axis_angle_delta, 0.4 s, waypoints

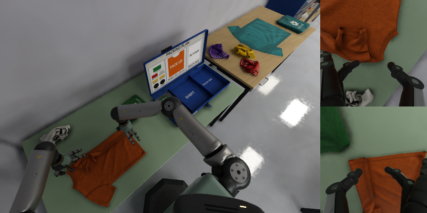R 625 -52 89, -1 0 -100, -100 -2 1, 52, tips 0 -36 145, 23 103 129, 0 34 147, -23 102 130. L 646 346 110, 0 9 -100, -28 95 9, 65, tips 0 42 145, 23 -98 133, 0 -41 146, -23 -102 129. Base. Camera 204 37 1053, 39 -35 -85, -64 -77 3

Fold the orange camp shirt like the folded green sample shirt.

right position: -0.1 -0.7 0.0; rotation: 0.98 -0.19 -0.05 0.5; gripper: 5.3; thumb: 0.0 0.0 0.0; index: 0.0 0.0 0.0; middle: 0.0 0.0 0.0; ring: 0.0 0.0 0.0
left position: -0.1 -0.7 0.3; rotation: 0.97 -0.24 -0.08 0.2; gripper: 6.5; thumb: 0.0 0.0 0.0; index: 0.0 -0.5 -0.5; middle: 0.0 0.0 0.0; ring: 0.0 0.0 0.0
base: -0.8 -5.5 0.4
